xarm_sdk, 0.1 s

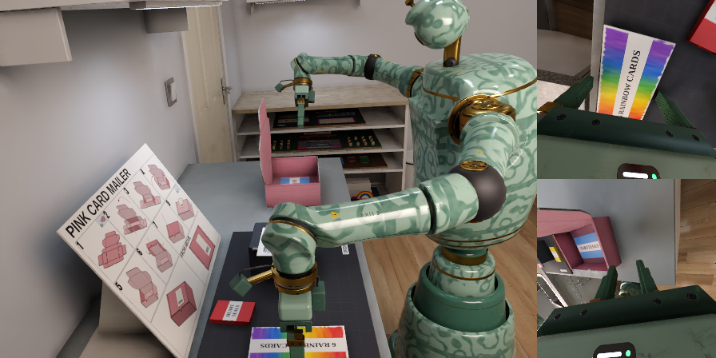R 476 -315 152, 8 46 -88, -1 -89 -46, 34. L 487 603 27, 0 0 -100, 0 -100 0, 110. Base. Camera 463 1157 546, 9 -92 -37, -100 -7 -7
right.set_servo_cartesian([475.9, -315.2, 151.6, -152.5, -4.0, -2.5])
right.set_gripper_position(265)
left.set_servo_cartesian([487.2, 602.6, 27.3, 179.8, -0.2, 0.2])
left.set_gripper_position(849)
base.move(0.0, 0.0, 0.0)

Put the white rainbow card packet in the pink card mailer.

right.set_servo_cartesian([475.8, -315.3, 151.6, -152.5, -4.0, -2.5])
left.set_servo_cartesian([486.9, 601.9, 23.8, 179.8, -0.9, 0.2])
left.set_gripper_position(663)
